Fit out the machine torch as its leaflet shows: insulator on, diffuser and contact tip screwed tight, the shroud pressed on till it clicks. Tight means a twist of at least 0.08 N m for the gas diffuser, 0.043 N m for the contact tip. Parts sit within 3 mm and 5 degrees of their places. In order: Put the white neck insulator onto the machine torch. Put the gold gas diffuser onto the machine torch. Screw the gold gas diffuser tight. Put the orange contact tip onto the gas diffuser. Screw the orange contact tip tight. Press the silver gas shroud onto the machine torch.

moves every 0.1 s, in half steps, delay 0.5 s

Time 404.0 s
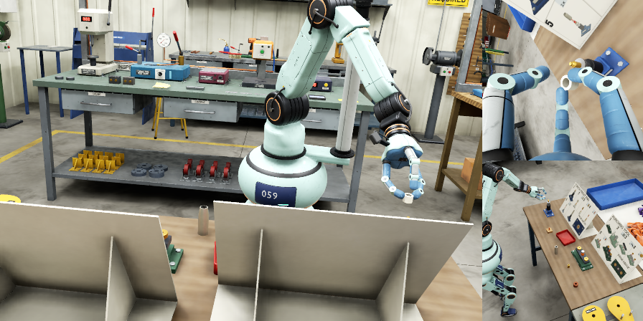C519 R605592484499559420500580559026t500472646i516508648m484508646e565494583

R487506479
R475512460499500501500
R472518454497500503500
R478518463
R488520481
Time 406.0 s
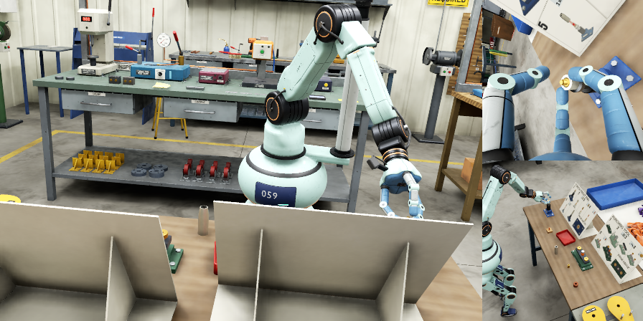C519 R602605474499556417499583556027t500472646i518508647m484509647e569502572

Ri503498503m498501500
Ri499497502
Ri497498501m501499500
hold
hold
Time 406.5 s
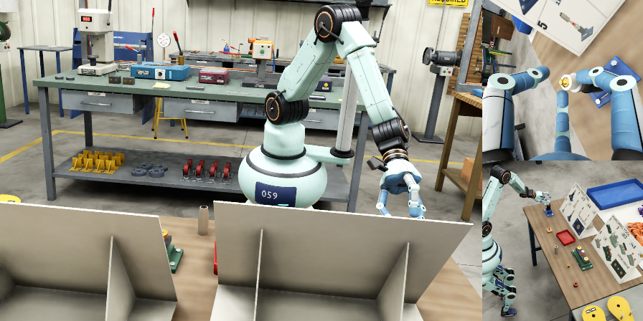C519 R602605474499556417499583557039t500472646i523517644m477514647e569503572

hold
R500482500t500503499i496498499m504498499
R493464502t500513495i484491493m516491493
R471466508502506504500t500504499i494497498m506497498
R445478512505512510500t500513495i483490492m517490492
R420486515509516514500t500499501i500500501m500500501
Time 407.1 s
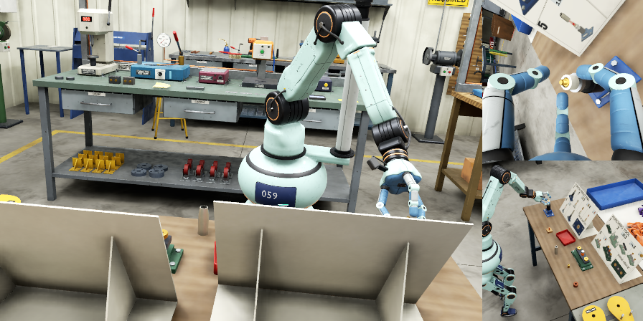C519 R602605474499556417499583556041t500472647i525514647m475514647e569503572

R404492520512522517500t500508497i490494496m510494496
R400494522513524515500t500492504i510506506m490506506
R397494522516526515500
R395496522517528514500
R395496522519528512500
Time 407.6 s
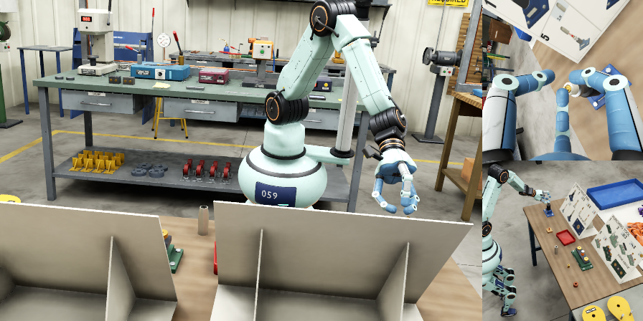C519 R595599475494557418499582558020t500481644i515509643m485508643e566498576

R397498522519528509500
R396498520520528508500m499501500
R396498520520528505500
R396498520520530502500
R396498520521530501500
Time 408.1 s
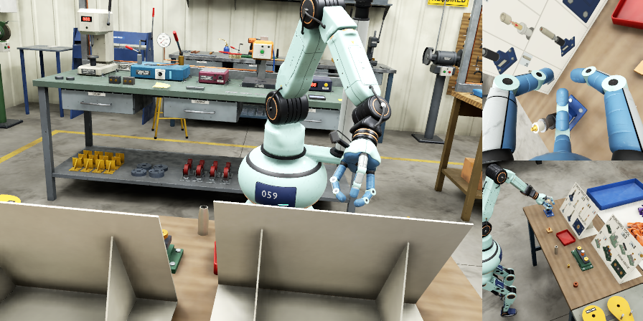C519 R567597481469565430502574568028t500477646i519511646m481511646e558494580

R394500519523530496500
R394500519520528494500
R393500520518528490500
R396504520518528487500
R397508519516528485500
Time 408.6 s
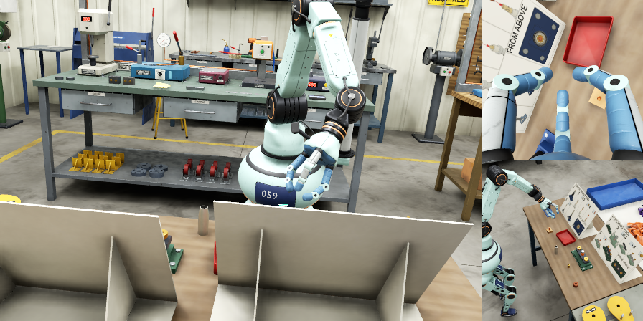C519 R538596487450573453517561577031t500476646i520512647m480512647e551493581

R396514518514526483500
R394520519513526480500
R397528519512524478500
R400534519509520476500
R400540519506518473500
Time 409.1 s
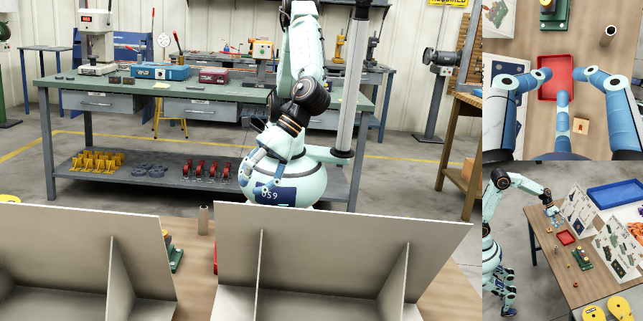C519 R508597494448583482542544579031t500476646i520512647m479512647e542495577

R400544519502518472500
R404548520499516472500
R404550520496514472500
R411546518491510475500
R424538517489508479500
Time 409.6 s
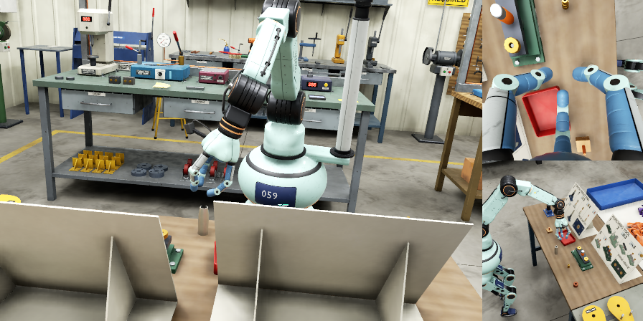C519 R481603499464593503567523571031t500476646i520512647m479512647e528502570

R445528512492506485500
R462520508493504490500
R480510503
R493502502499500499500
hold
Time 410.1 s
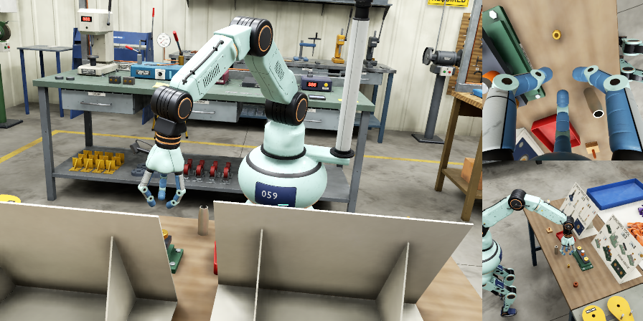C519 R455617505491600505580504560031t500476646i520512647m479512647e507516565

hold
R494518500
R489538503
R489544503
R490542502
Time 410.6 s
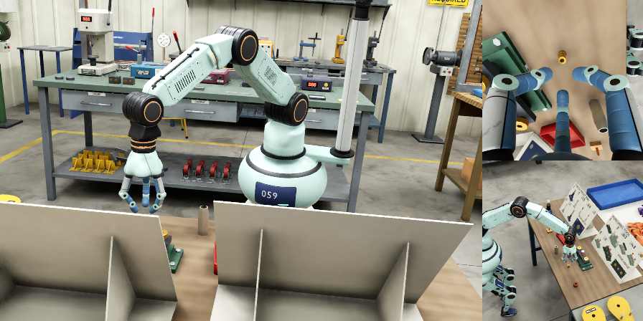C519 R446621507500600500582500558031t500476646i520512647m479512647e499521566

R493536502499502501500
R496530502
R499526501
R500524500
R500516500
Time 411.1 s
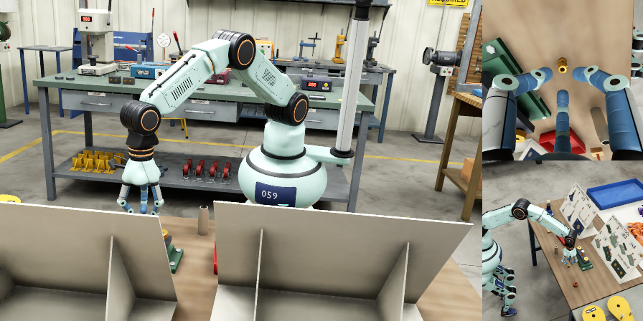C519 R444628507500600500582499558031t500476646i520512647m479512647e497525565

R500506500
hold
hold
Rt500505500i495497500m505497500
hold
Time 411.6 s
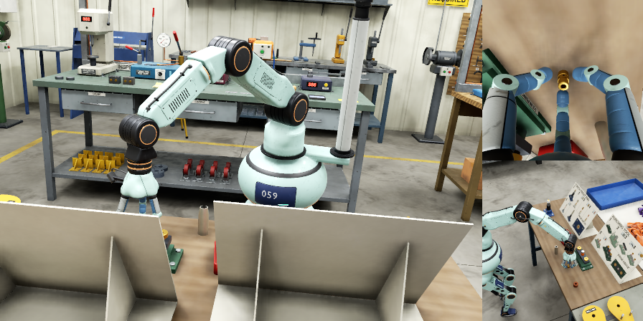C519 R443636507500600500582500557031t500476646i520512647m479512647e495529563

Rt500505500
Rt500505500i495497500m505497500
Rt500505500i495497500m505497500
Rt500505500i495497500m505497500
Rt500505500i495497499m505497499
Rt500501500i498499499m502499499
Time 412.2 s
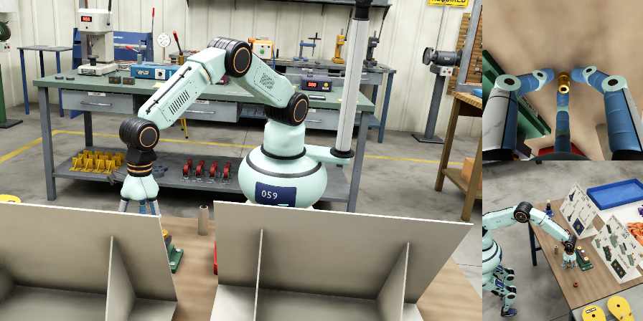C519 R443637507500600500582500557025t500480647i517510647m482510647e495529563

Rt500504498i493496496m507496496
Rt500508496i488493493m512493493
Rt500510494i485492491m515491491
hold
Rm514492492
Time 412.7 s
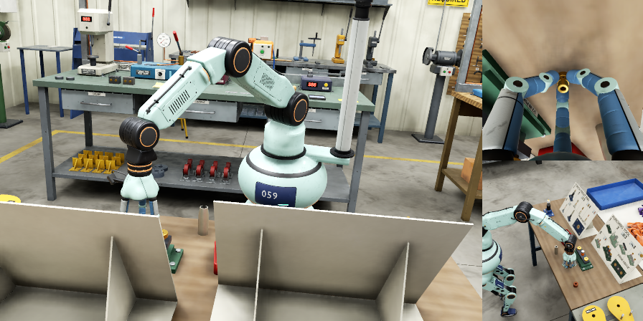C519 R443637507500600500582500557013t500486647i513507648m487507648e495529563

hold
hold
R506482500500498500500
R514462497
R535450492501494499500
